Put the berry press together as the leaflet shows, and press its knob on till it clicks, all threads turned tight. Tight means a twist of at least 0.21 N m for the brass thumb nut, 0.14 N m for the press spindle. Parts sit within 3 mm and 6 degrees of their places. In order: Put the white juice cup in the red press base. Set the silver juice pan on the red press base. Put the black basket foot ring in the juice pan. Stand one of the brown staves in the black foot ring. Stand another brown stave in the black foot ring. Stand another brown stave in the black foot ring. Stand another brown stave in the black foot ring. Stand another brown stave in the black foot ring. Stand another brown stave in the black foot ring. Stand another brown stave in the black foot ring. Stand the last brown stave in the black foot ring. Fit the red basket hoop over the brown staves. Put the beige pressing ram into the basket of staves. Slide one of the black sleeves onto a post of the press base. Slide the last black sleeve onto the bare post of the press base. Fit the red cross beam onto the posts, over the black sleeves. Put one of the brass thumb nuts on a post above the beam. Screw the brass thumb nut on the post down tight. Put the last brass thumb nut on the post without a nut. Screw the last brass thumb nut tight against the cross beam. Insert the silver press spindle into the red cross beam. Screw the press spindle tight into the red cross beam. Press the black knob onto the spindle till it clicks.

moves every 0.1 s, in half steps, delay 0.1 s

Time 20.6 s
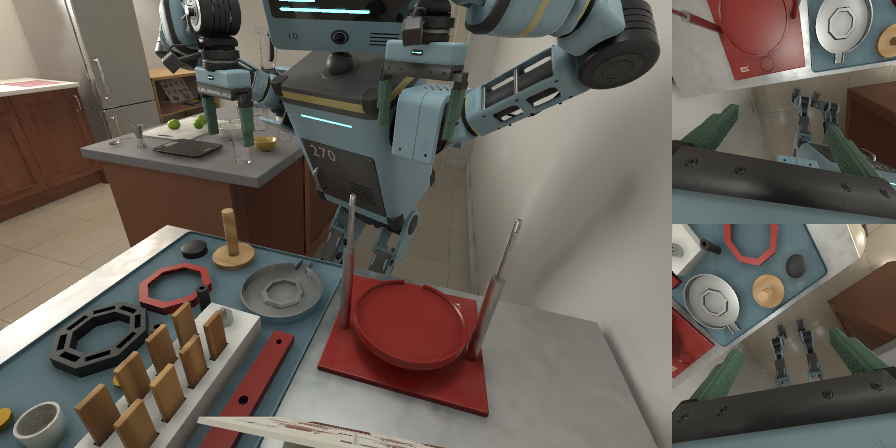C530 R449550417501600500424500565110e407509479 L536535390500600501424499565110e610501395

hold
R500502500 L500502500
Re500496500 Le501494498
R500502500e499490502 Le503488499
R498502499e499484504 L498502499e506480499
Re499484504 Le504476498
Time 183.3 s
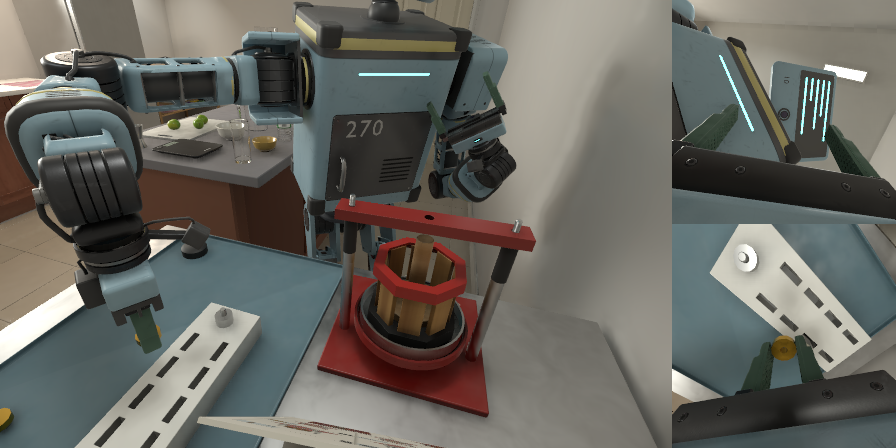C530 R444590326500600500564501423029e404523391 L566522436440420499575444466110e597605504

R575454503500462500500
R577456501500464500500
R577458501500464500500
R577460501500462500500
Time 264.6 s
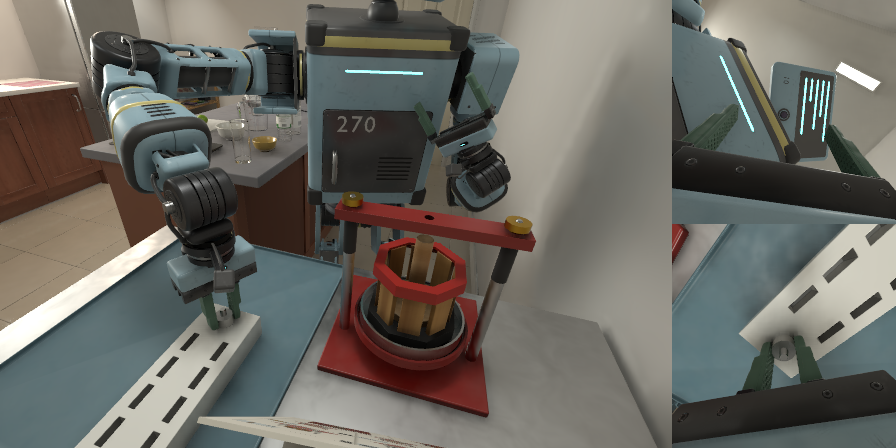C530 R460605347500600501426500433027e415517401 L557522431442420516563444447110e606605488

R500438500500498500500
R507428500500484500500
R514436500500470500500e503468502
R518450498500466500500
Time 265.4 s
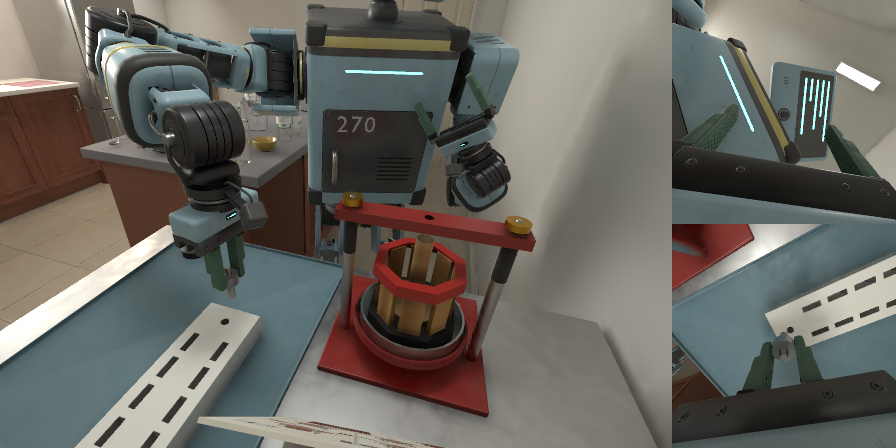C530 R465584346500600501451500413027e415509402 L557522431442420516563444447110e606605488

R523466499500464500500
R524466500500462500500e515482493
R524466500500462500500e516480494
R524468500500462500500
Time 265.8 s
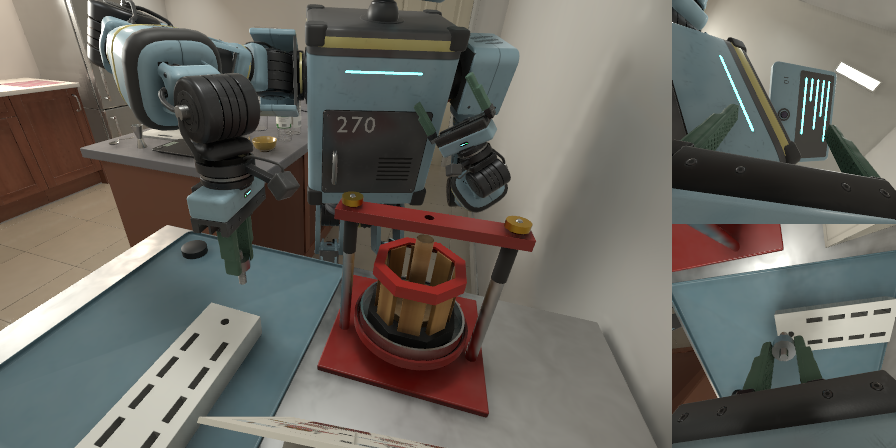C530 R470575346500600501482501402027e418506401 L557522431442420516563444447110e606605488

R526466498500464500500
R526472501502464501500
R526468498500464500500
R526468498500462500500
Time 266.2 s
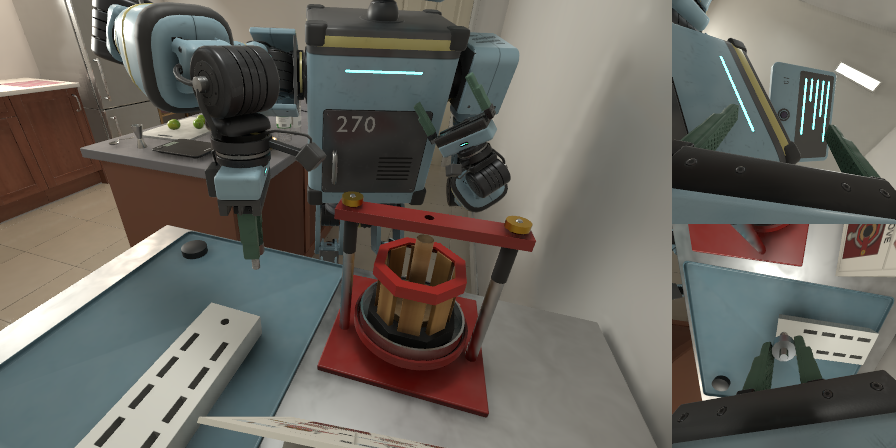C530 R476568346500600501510501401027e421503399 L557522431442420516563444447110e606605488

R527468499500462500500
R527470499500464500500e519484494
R527470499500464500500e518484495
R527470499500462500500e519486494
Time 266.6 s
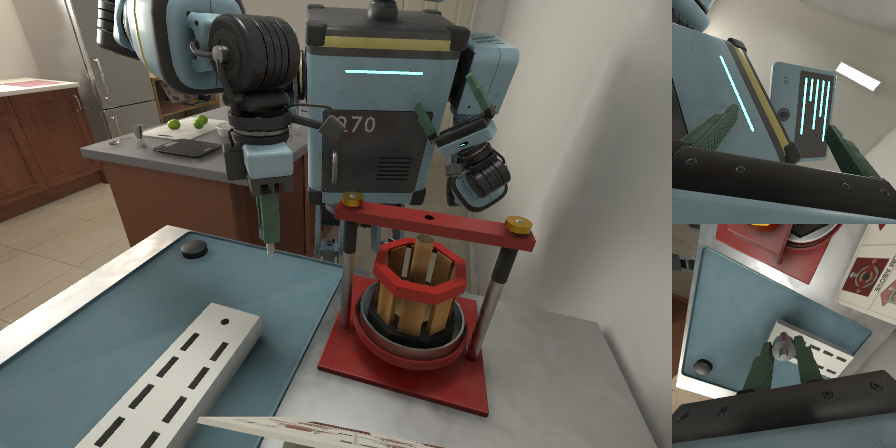C530 R482562346500600501538501407027e425501398 L557522431442420516563444447110e606605488

R529470500500464500500
R529470500500464500500
R530468499498462499500
R527472499500464500500
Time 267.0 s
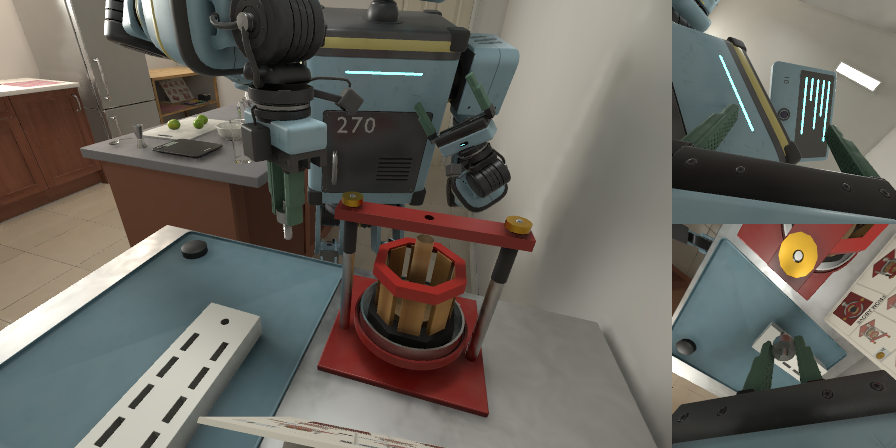C530 R488555346500600501563501422027e430498396 L557522431442420516563444447110e606605488

R528472498500464500500
R528472498500464500500
R532472500500462500500e528486495
R530472499500462500500e528486495
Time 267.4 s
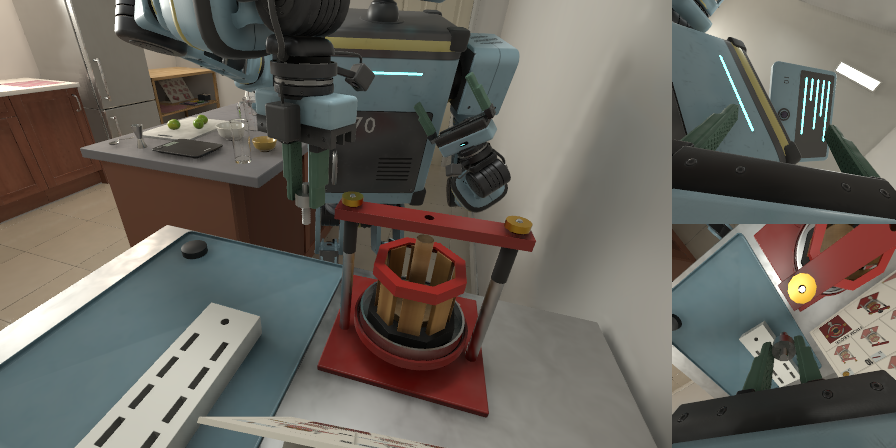C530 R495549345500600501582501443027e435497394 L557522431442420516563444447110e606605488

R532470500500464500500e528488495
R532476500500464500500e530492491
R532474500500462500500e528490495
R532476500500462500500
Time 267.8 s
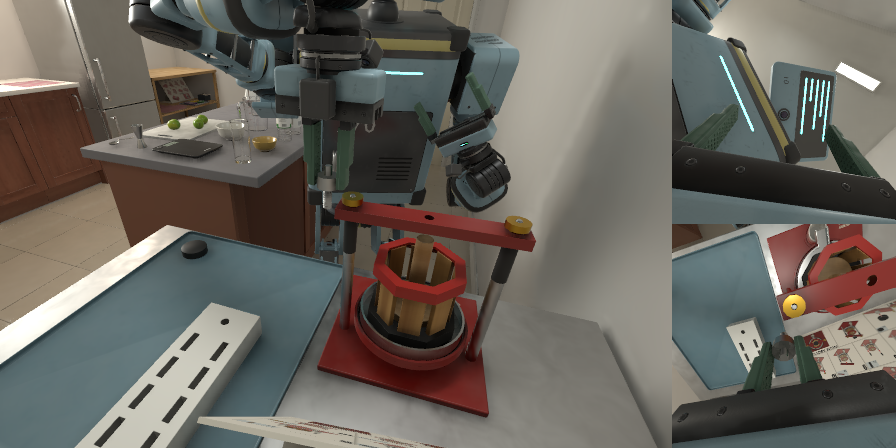C530 R502542345500600501595501469027e441494393 L557522431442420516563444447110e606605488

R533476498500464500500
R534476499498464499500
R537482499500464500500
R537484499500464500500
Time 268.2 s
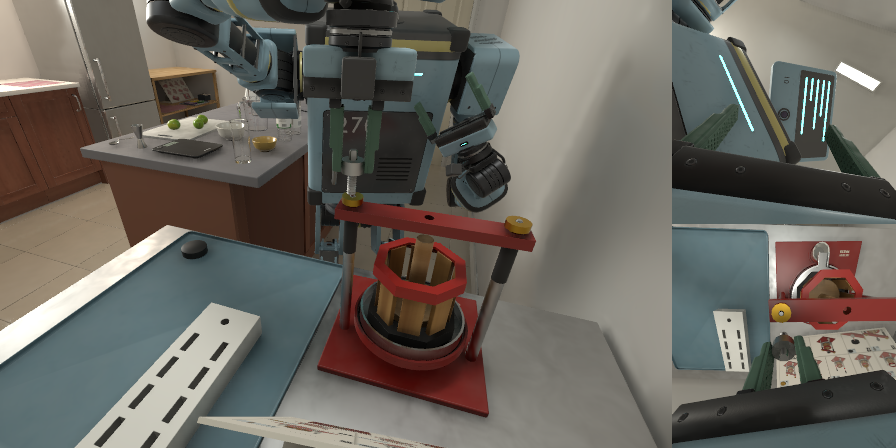C530 R508538345500600501600500493027e448493392 L557522431442420516563444447110e606605488

R537486499500462500500
R539488500500462500500e538494497
R539492500500464500500e540494498
R540496498498464499500e537502496
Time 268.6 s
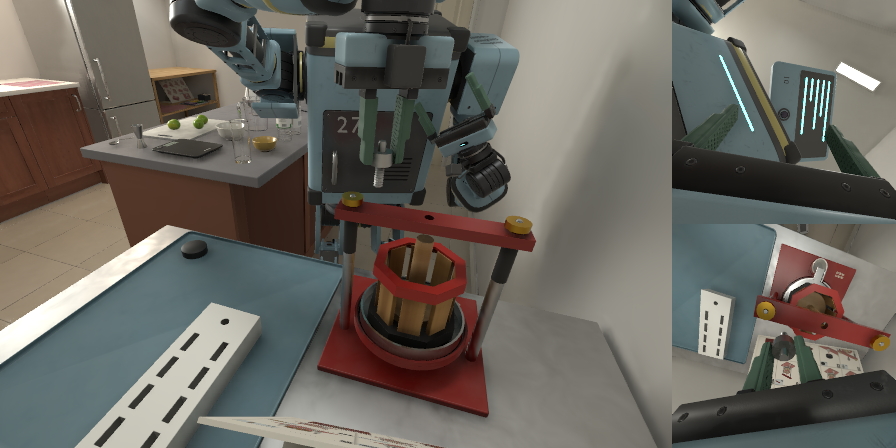C530 R516535345500600501598500522027e456492391 L557522431442420516563444447110e606605488

R540502498498464499500e535506495
R542508499500462500500e539506495
R542508499500462500500
R544518499500466500500
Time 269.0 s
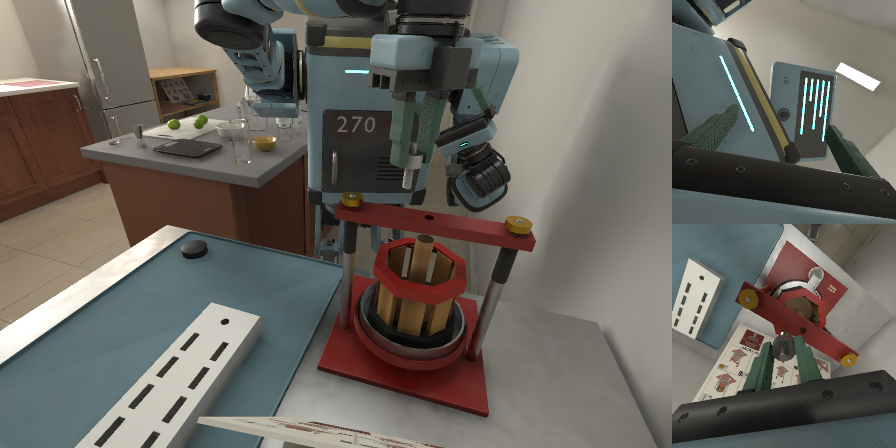C530 R527535345500600501586500552027e465493390 L557522431442420516563444447110e606605488

R544528499500472500500
R530534499500482500500
R512532501498492499500
R502520501
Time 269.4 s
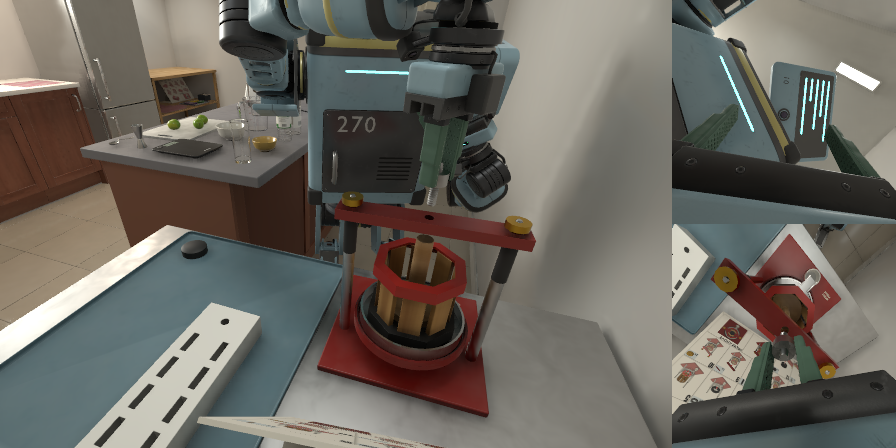C530 R534542344500600501575500566027e472497389 L557522431442420516563444447110e606605488

R500506500500500500500
hold
hold
R502512501
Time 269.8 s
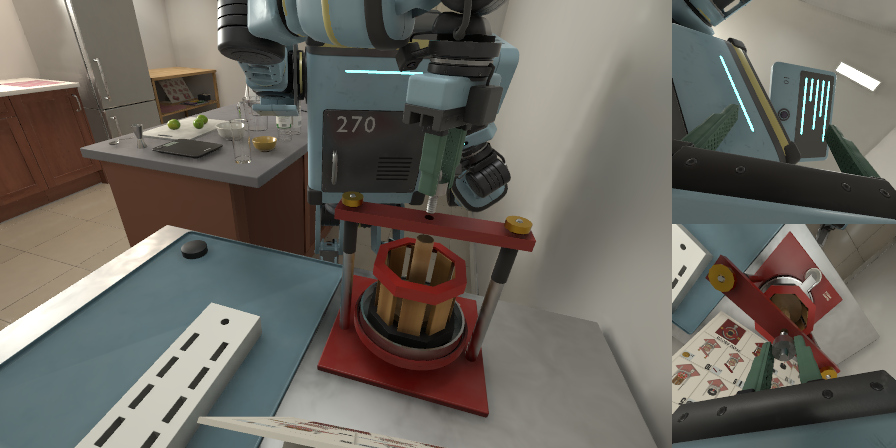C530 R534543344500600500575500567027e472498388 L557522431442420516563444447110e606605488

R499524502
R499528502
R500522500e497504498
R500514500
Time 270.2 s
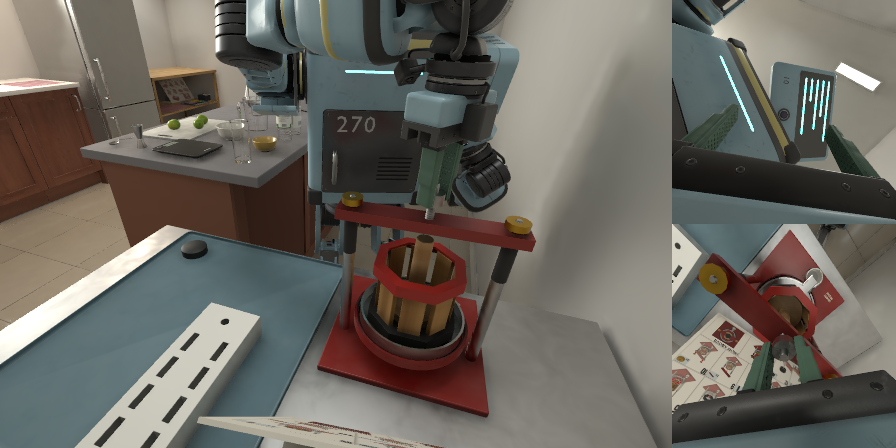C530 R535548345500600501574500567027e471501388 L557522431442420516563444447110e606605488

hold
hold
hold
R500502500500544500500
R500502500500590500500
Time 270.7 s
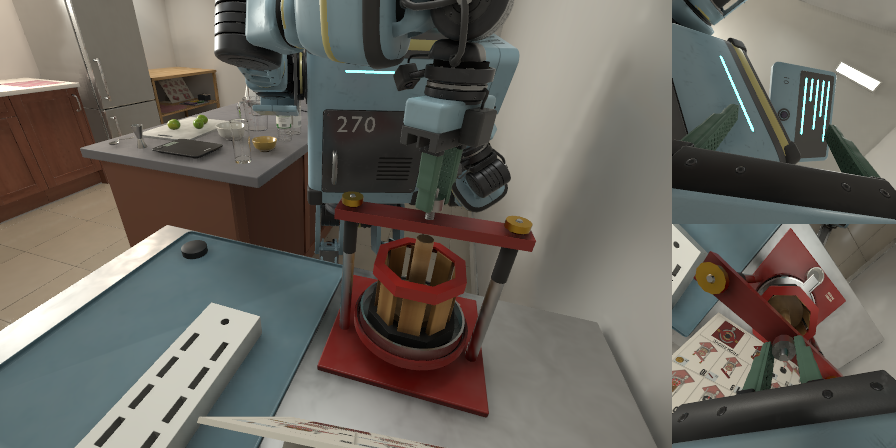C530 R534549345500600500575500567027e471500388 L557522431442420516563444447110e606605488

R500502500501606498500e501490503
R502502501501606498500
R502502501500606500500
R502502501500606500500e502488504
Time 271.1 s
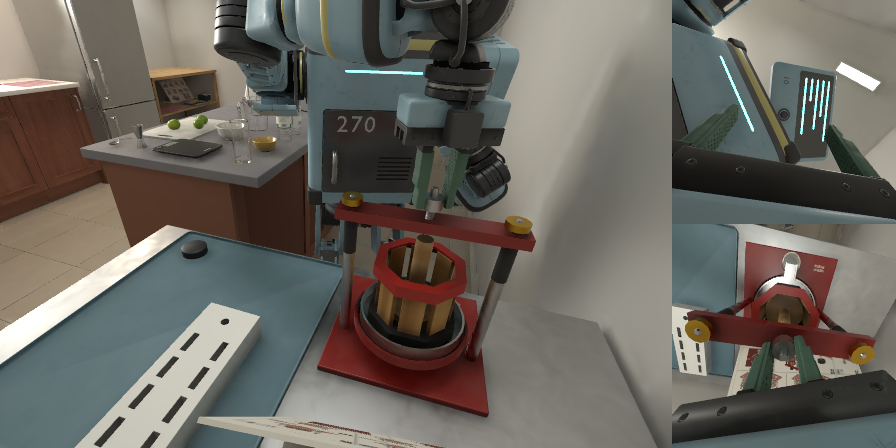C530 R534549345500600500600500500027e471499388 L557522431442420516563444447110e606605488

R502502501500606500500
R502502501498608499500e499488504
R502502501498606499500
R502502501500604500500e504486505
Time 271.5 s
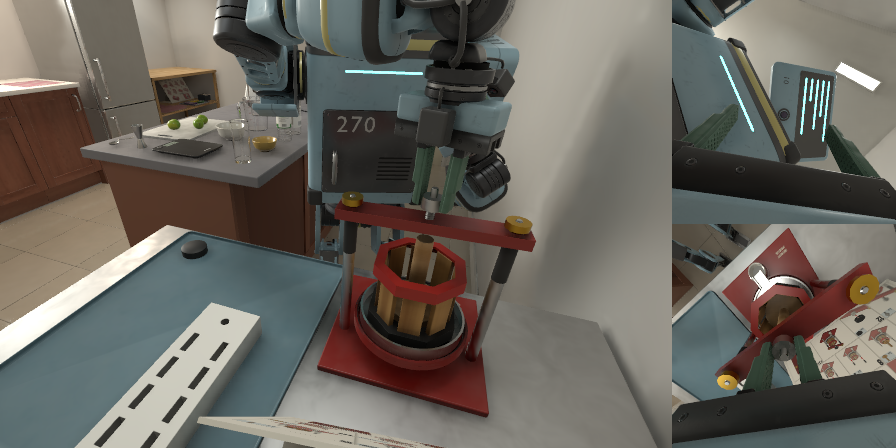C530 R534549345499600501575501434027e472497389 L557522431442420516563444447110e606605488

R502502501500606500500
R502502501498606499500e499486504
R502502501498606499500
R502502501500606500500e505486506
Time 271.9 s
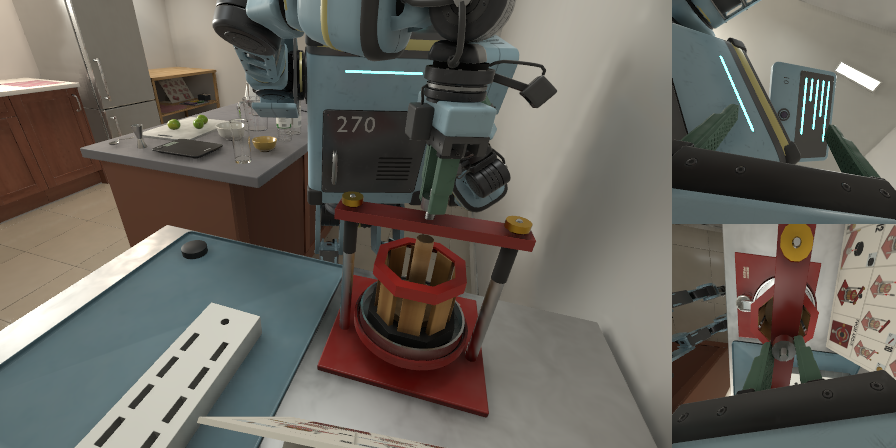C530 R534549345500600501495501400027e472494390 L557522431442420516563444447110e606605488

R503502499500606500500
R501502498498606499500e505484506
R501502498498606499500
R501502498500606500500e507484507
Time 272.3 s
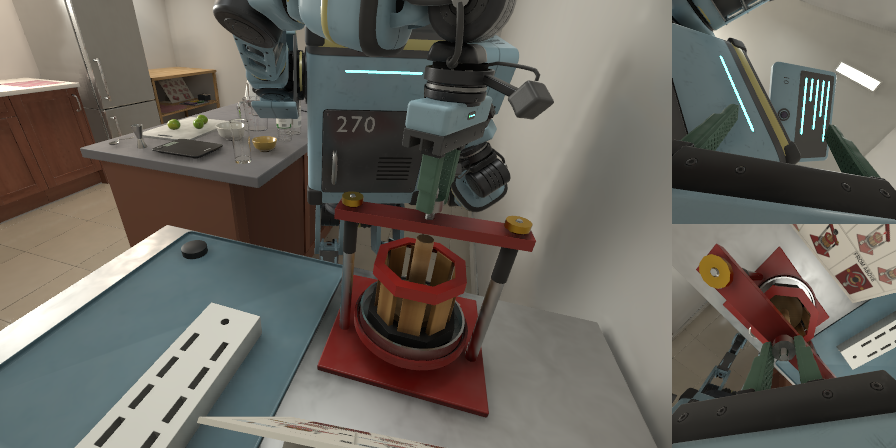C530 R534549345500600501424500435027e473491391 L557522431442420516563444447110e606605488

R501502498500606500500
R501502498500606500500
R501502498500608500500e509482511
R501502498500606500500
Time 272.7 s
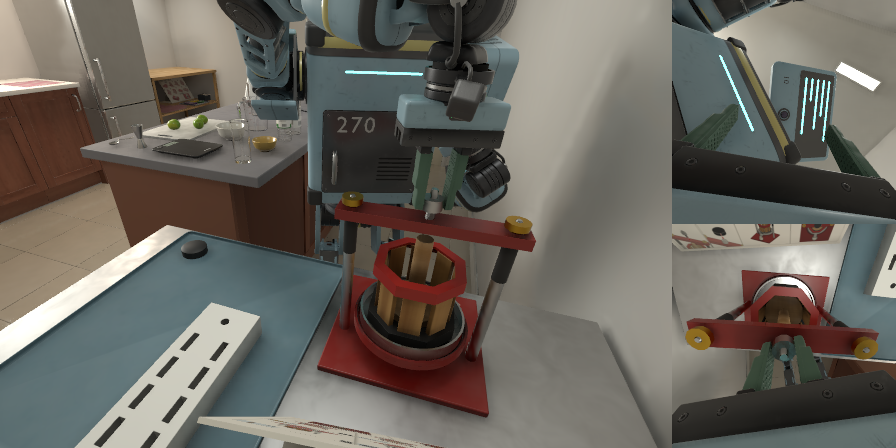C530 R534550345500600501400500509027e475488393 L557522431442420516563444447110e606605488

R501502498500606500500
R501502498500606500500e512484511
R500502500500604500500
R500502500500602500500
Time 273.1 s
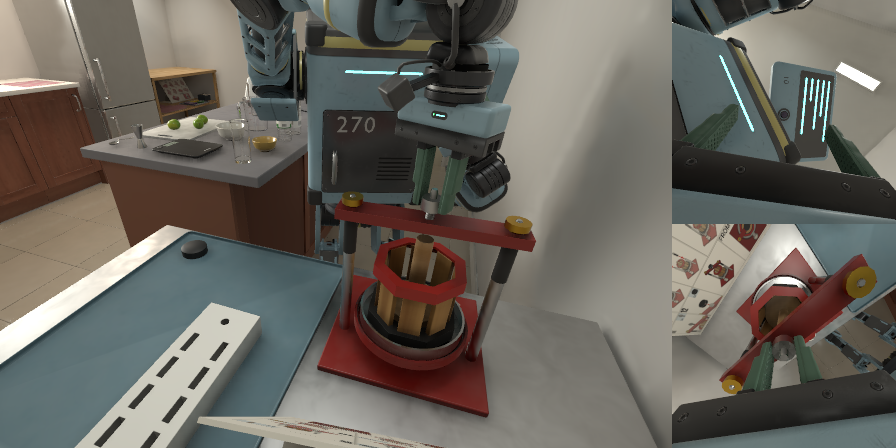C530 R534550345500600501438499579027e477484395 L557522431442420516563444447110e606605488

R500502500500600500500
R500504500500594500510
R500504500500530500508e491512492
R500500500500448500500
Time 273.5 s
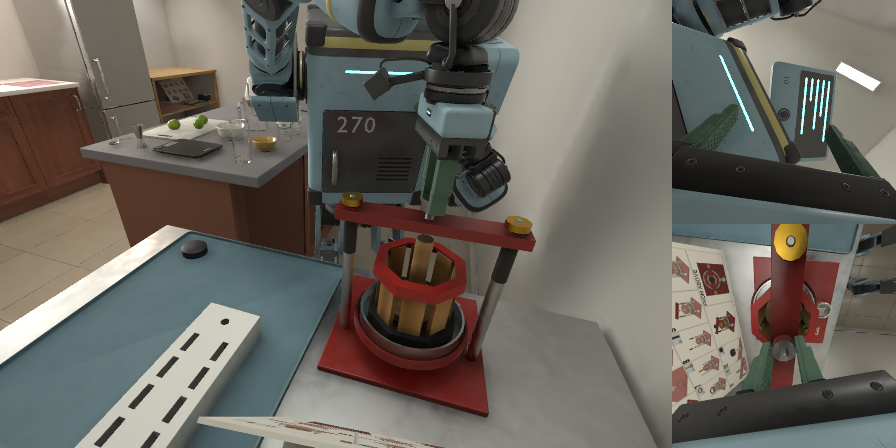C530 R535550345500600501509499600035e479482397 L557522431442420516563444447110e606605488

R499498497500404500500
R498500499499394502500
R500500500500392500500e491514492
R502500501500392500500
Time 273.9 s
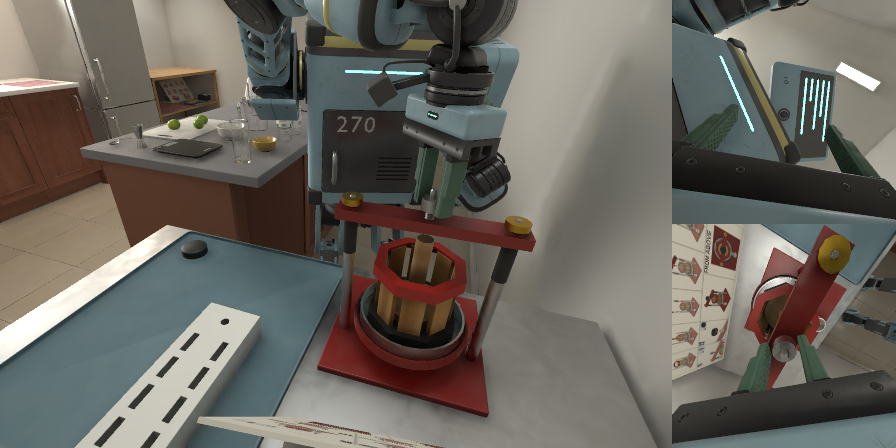C530 R534550345500600501453499588035e475487393 L557522431442420516563444447110e606605488

R500500500500392500500
R498500499500392500500e491516492
R500500500500394500500
R502500501500394500500e496512495
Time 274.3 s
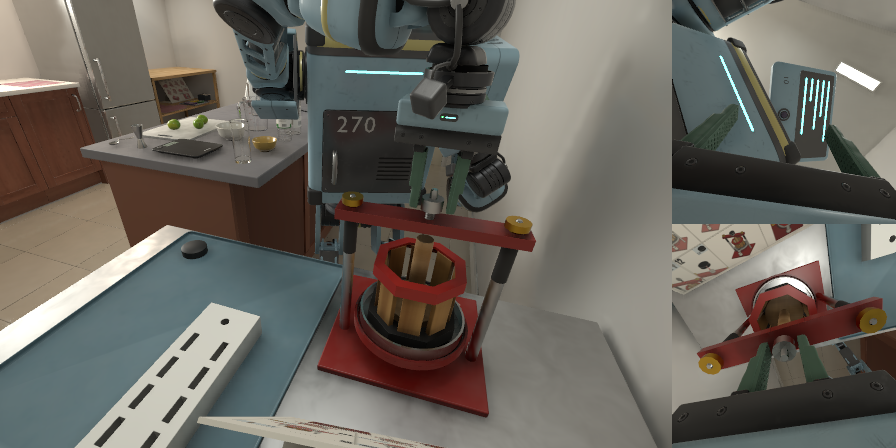C530 R534550345500600500403500526035e473490392 L557522431442420516563444447110e606605488

R500502500500392500500
R500500500500392500500
R500502500501392503500e496516495
R500500500499394502500
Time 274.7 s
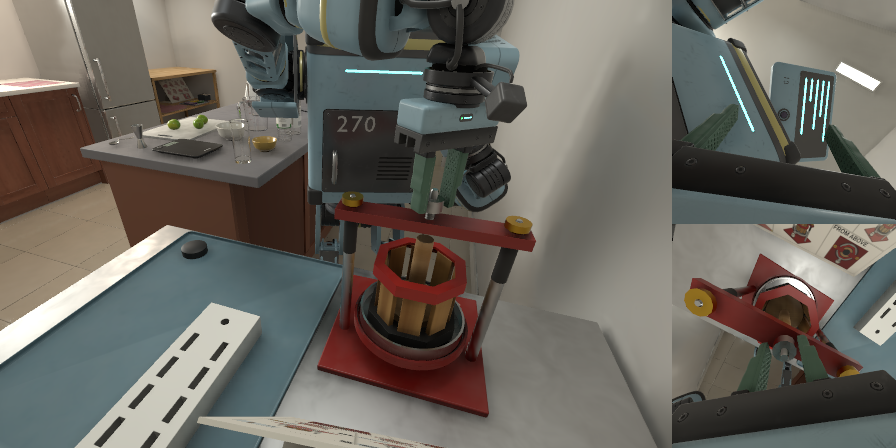C530 R535550345500600500415501447035e472494390 L557522431442420516563444447110e606605488

R502500501500392500500e498508496
R500500500500394500500
R500500500500394500500
R500500500500392500500e499510497
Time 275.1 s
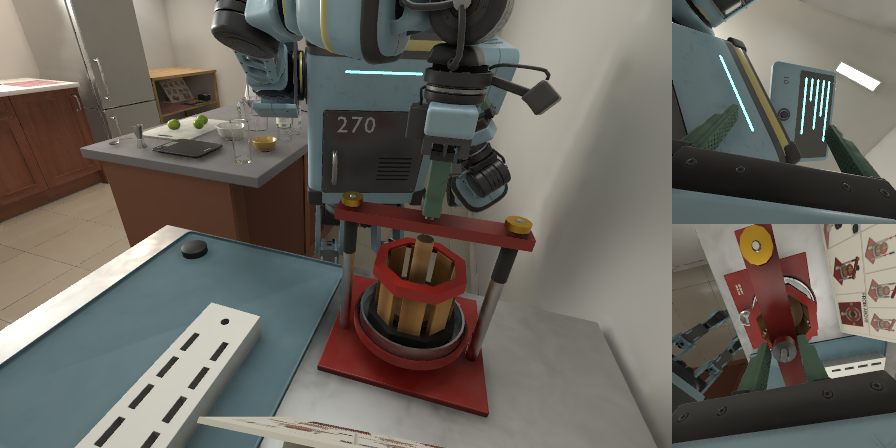C530 R535550345500600500480500402035e471496389 L557522431442420516563444447110e606605488

R500500500500392500500
R500500500499392502500
R498504499499394502500e499510494
R500500500500392500500
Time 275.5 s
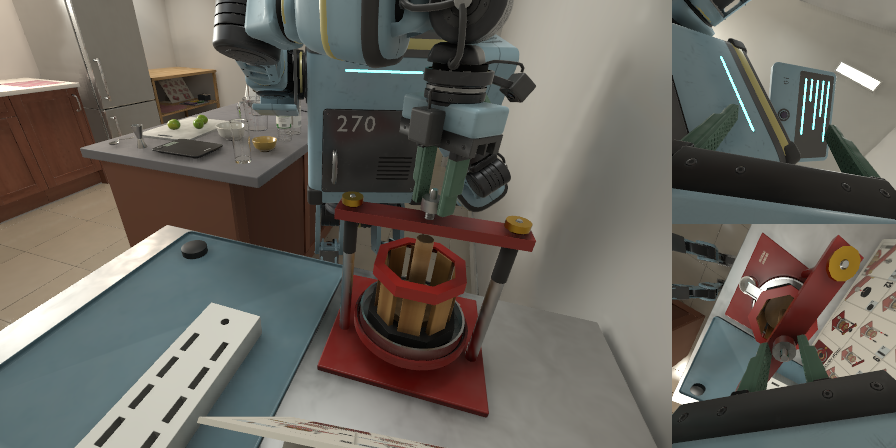C530 R535550345500600500558500418035e471499388 L557522431442420516563444447110e606605488

R500498500500392500500
R500498500500392500500e501506498
R500500500500392500500
R500500500500394500500
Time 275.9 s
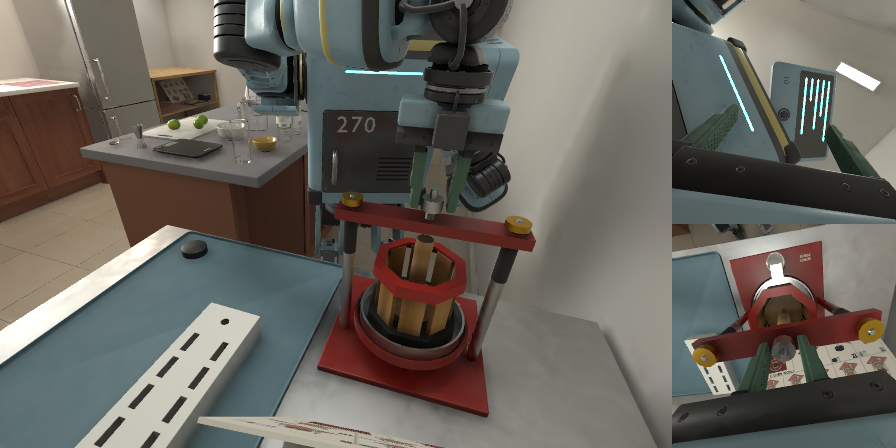C530 R535550345500600500597500477035e471501387 L557522431442420516563444447110e606605488

R500502500500394500500e499508497
R500500500500394500500
R500498500500430500500
R500500500500472500500
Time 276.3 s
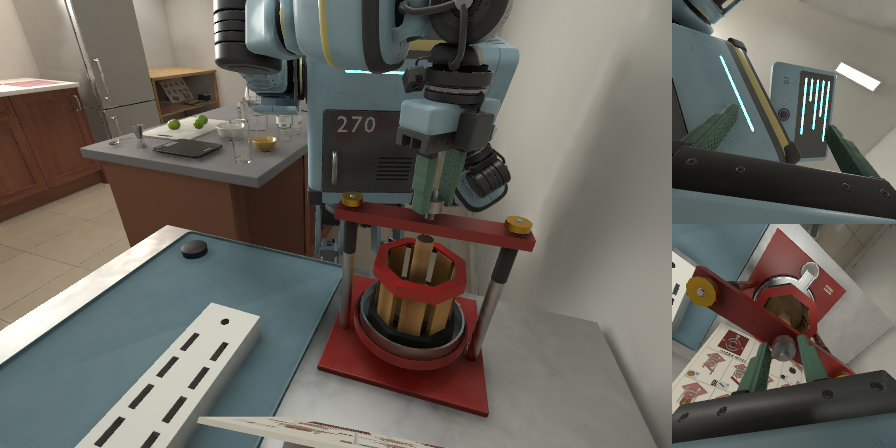C530 R535550345500600501578499562035e471503387 L557522431442420516563444447110e606605488

hold
R500502500
R500502500500504500480
R500500500500538500500
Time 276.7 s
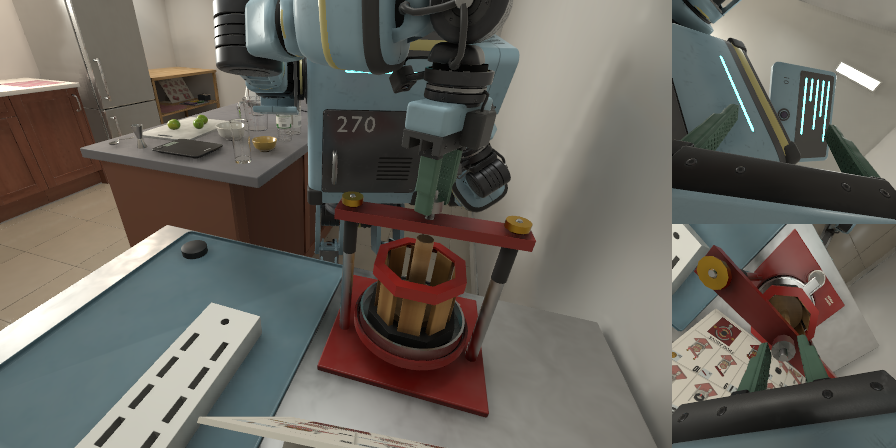C530 R535550345500600501570499572035e471503387 L557522431442420516563444447110e606605488

R500500500500580500500e501488503
R500500500500602500500
R500500500500606500500
R500500500500608500500e501490503
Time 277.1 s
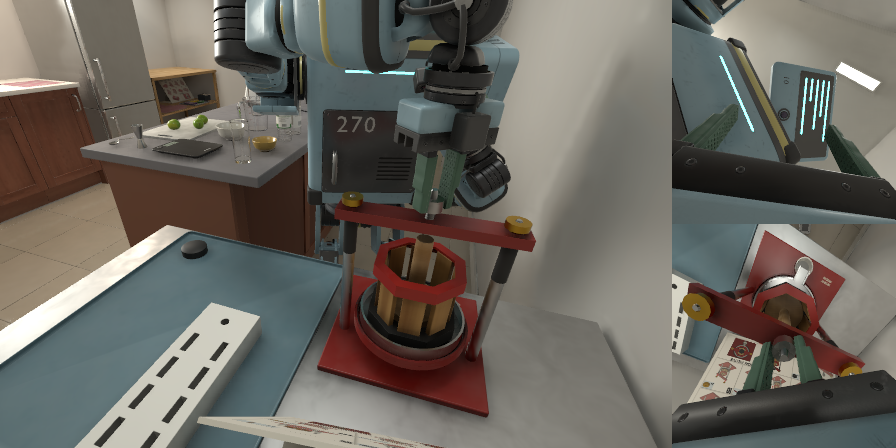C530 R534550345500600500596500529027e471502387 L557522431442420516563444447110e606605488

R500500500500608500500
R500500500500608500500e502488504
R502500501500608500500
R502500501500608500500
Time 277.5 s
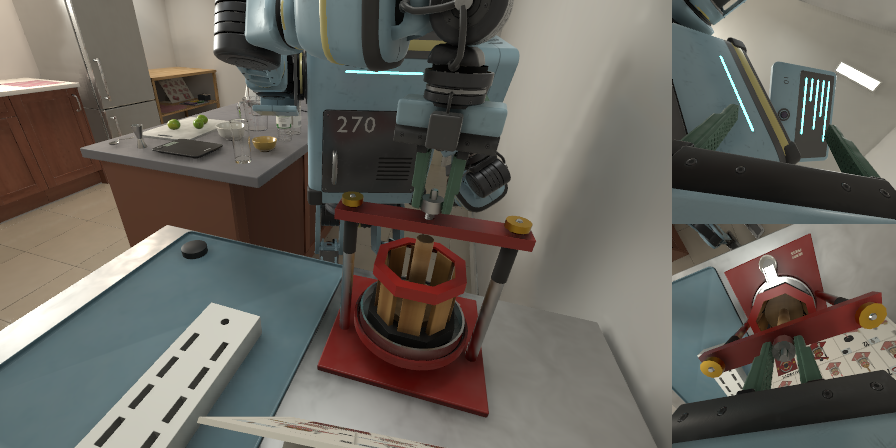C530 R534550345500600500587500450027e471500388 L557522431442420516563444447110e606605488

R500500500500606500500e502488504
R500500500500606500500
R500500500500608500500
R500500500500608500500e502486504
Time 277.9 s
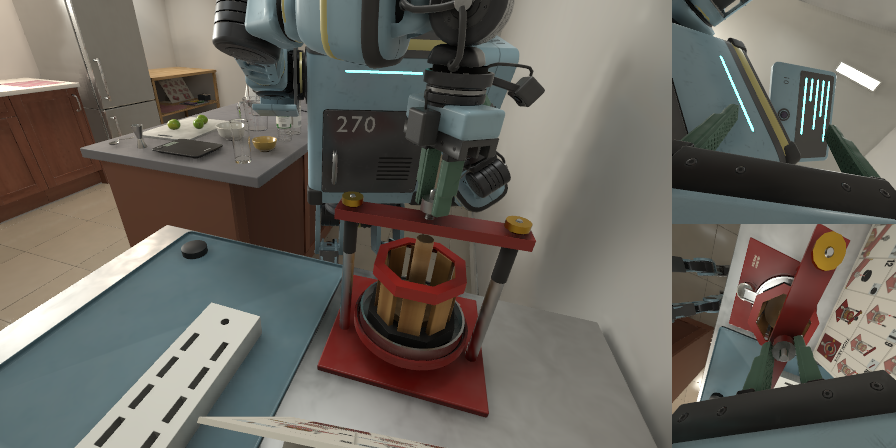C530 R534550345500600501523501403027e471498389 L557522431442420516563444447110e606605488

R502500501500608500500
R502500501498608499500e501484506
R500500500498606499500
R500500500500608500500e505486506
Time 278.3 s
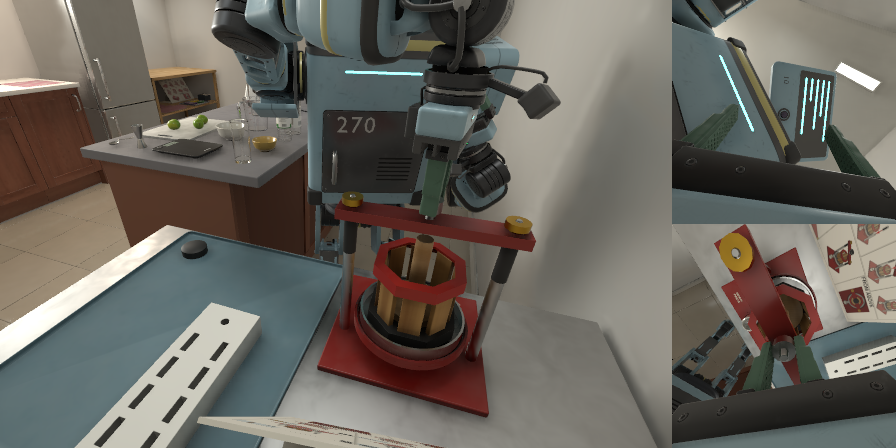C530 R534550345500600501445500417027e472495389 L557522431442420516563444447110e606605488

R500500500500608500500
R500500500500608500500e505484506
R500500500500608500500
R500500500500608500500
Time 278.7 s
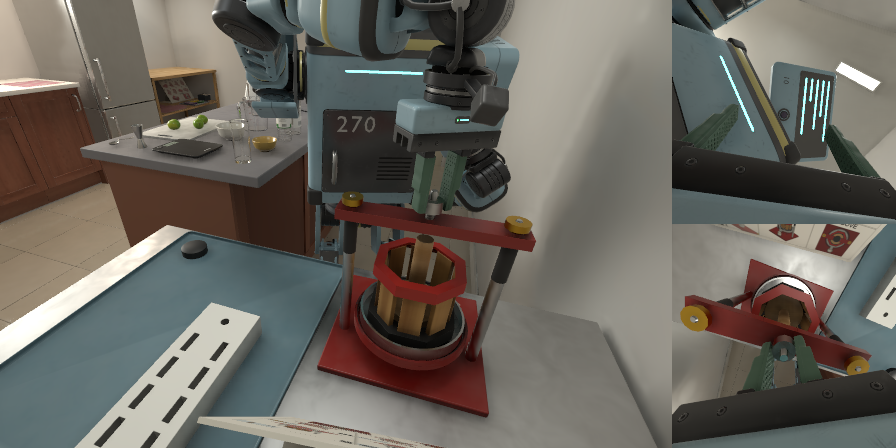C530 R534550345500600501404500473027e473492391 L557522431442420516563444447110e606605488

R500500500500606500500e509482508
R500500500500606500500
R500500500500608500500
R500500500500608500500e510482510
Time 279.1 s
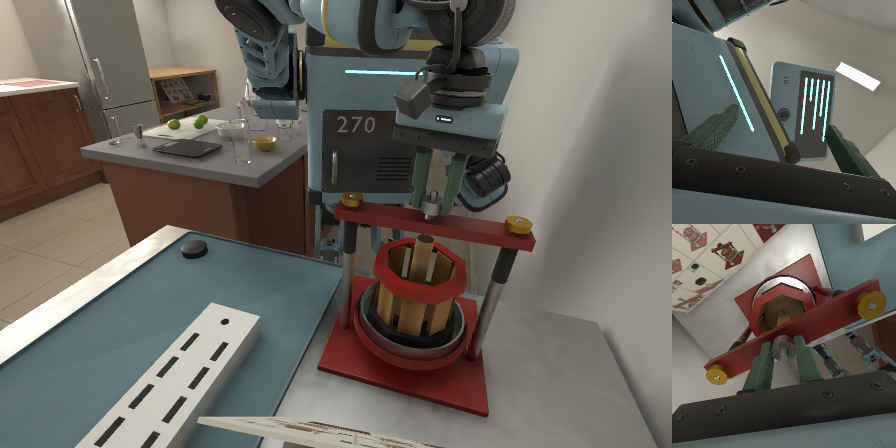C530 R534550345500600501414499552027e474489392 L557522431442420516563444447110e606605488

R500500500500608500500
R500500500500606500500
R500500500500600500510e513484509
R500500500500534500508
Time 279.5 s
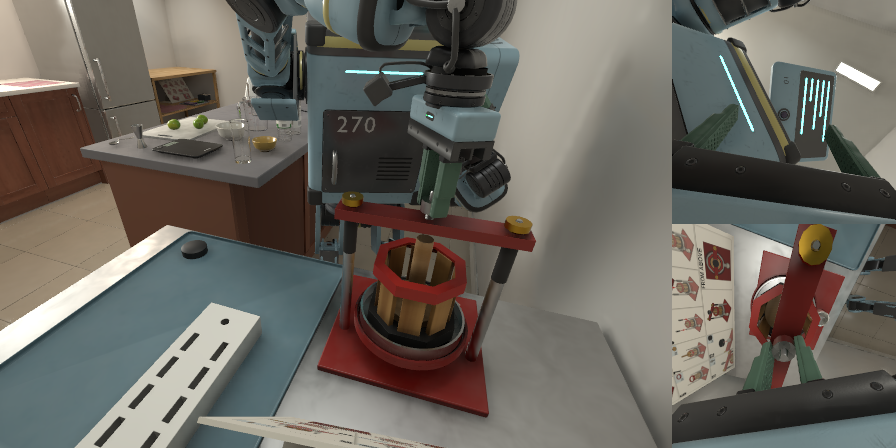C530 R534551345500600501489499599027e476485394 L557522431442420516563444447110e606605488

R500498500500450500500
R498500499500404500500e490514490
R499500497500392500500
R502502501500392500500
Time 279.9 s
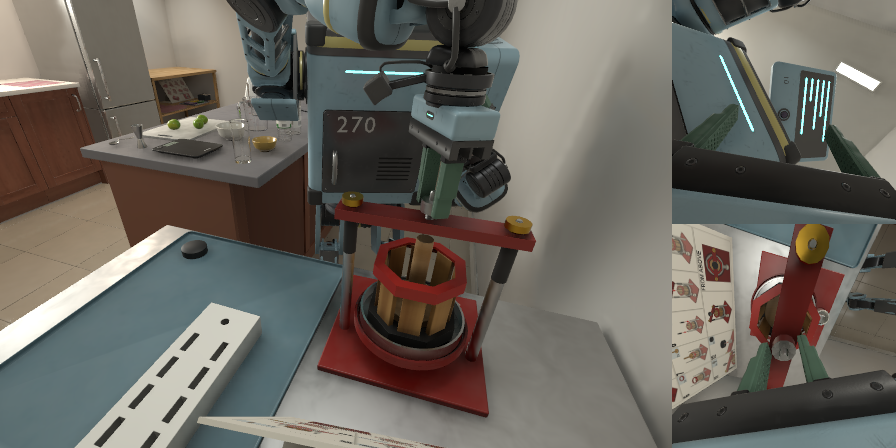C530 R535550345500600501482499598035e476486394 L557522431442420516563444447110e606605488

R502500501500394500500e489514495
R498500499499392502500
R500498500500392500500
R500502500500394500500e493514493
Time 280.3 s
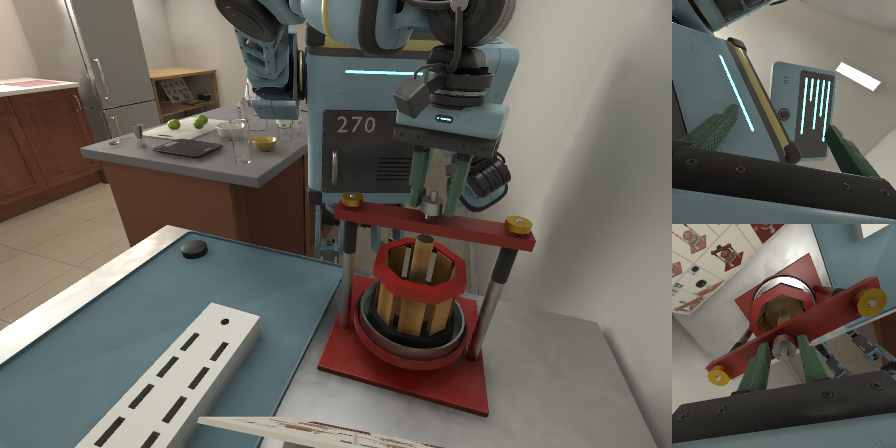C530 R535550345500600500411500545035e474489392 L557522431442420516563443447110e606605488

R500500500500392500500
R500500500500392500500e496512495
R500502500500394500500
R500500500500394500500
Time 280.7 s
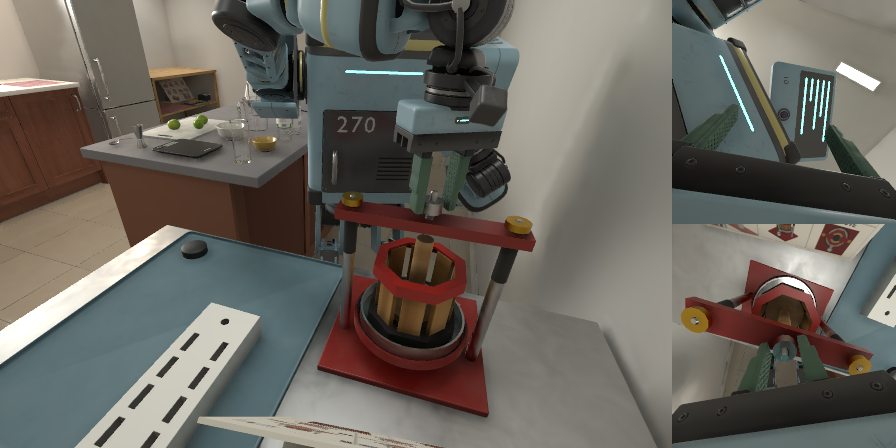C530 R535551345500600501406500465035e472493390 L557522431442420516563444447110e606605488

R500502500499392502500e499512494
R500500500499394502500
R500500500500394500500
R500502500502392501500e497510498
